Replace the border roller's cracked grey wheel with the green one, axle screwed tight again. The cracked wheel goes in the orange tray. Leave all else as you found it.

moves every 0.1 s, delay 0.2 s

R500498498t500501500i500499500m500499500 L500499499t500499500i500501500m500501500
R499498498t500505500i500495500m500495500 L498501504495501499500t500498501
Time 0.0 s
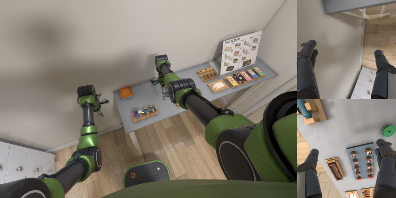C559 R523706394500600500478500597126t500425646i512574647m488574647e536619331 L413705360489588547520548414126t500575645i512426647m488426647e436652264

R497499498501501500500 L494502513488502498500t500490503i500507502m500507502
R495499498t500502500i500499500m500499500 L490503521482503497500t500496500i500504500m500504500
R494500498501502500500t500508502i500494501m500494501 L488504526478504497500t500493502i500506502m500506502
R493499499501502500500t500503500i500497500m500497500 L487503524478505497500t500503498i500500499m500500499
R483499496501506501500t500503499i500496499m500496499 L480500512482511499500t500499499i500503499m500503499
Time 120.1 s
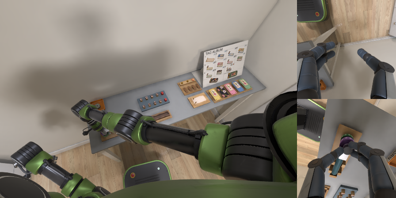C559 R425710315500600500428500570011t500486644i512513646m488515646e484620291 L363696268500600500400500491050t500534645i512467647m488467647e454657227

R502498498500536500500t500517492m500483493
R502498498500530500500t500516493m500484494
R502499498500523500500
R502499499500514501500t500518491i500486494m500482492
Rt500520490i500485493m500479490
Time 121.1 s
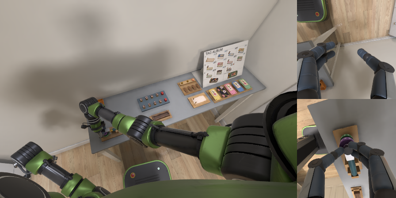C559 R425709315500600500477500597011t500487644i512512646m488517647e494631290 L363696268500600500400500491050t500534645i512467647m488467647e454657227

Rt500511495i500491496m500487495
R502499498500500500500t500499500i500499500m500499500
Rt500499500i500501500m500502500
R502499499500499500500t500498500i500503500m500503500
R501497500t500497500i500504500m500504500
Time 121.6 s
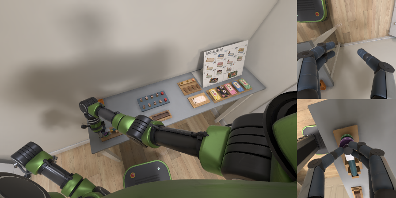C559 R425709315500600500477500597013t500485644i512513646m488517647e494631290 L363696268500600500400500491050t500534645i512467647m488467647e454657227

R501495502t500493500i500509500m500507499
R501494502t500492500i500509500m500505499
R501495501t500494501
Ri500503500m500501500
hold
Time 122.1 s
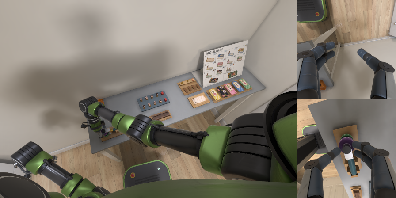C559 R425708315500600500476500597029t500477644i512522646m488524647e494630291 L363696268500600500400500491050t500534645i512467647m488467647e454657227

hold
R502499499500491500500t500501500m500499500
R502499499500480500500t500507498i500495499m500494499
R502499499500464500500t500502499i500499500m500498499
R502499499500454500500t500508498i500494499m500493498
R502501498500454500500t500498502i500501501m500501501
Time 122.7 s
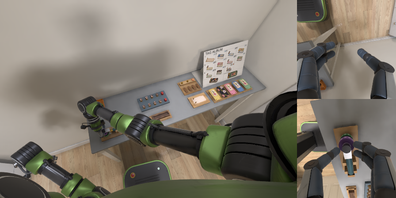C559 R425708315500600500463500593026t500479644i512522646m488522646e492629291 L363696268500600500400500491050t500534645i512467647m488467647e454657227

R504504497500462500500t500501502i500498501m500498501
R504504497500476500500t500507501i500491501m500492501
Rt500506498i500496499m500496499
Rt500515494i500488496m500488496
Rt500522489i500484493m500483493
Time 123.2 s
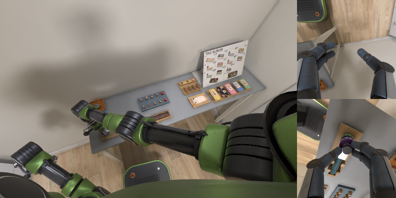C559 R426709315500600499421500561017t500483646i512517647m488517647e485621291 L363696268500600500400500491050t500534645i512467647m488467647e454657227

Rt500523489i500483493m500480492
Rt500516493i500487496m500484494
Rt500513494i500489496m500485494
R501498499500501500500
R501498499500506500500
R501498499500512500500
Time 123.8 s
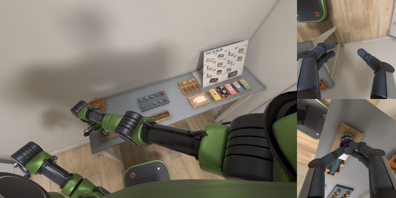C559 R426710315500600500420500560011t500487644i512514646m488516646e484621290 L363696268500600500400500491050t500534645i512467647m488467647e454657227

R502499499500520500500
R502499499500526500500t500515494m500484494
R501499499500528500500t500518492i500488495m500482493
R501498498500527500500t500520490i500487494m500479491
R501499498500523500500t500521490i500486494m500478491
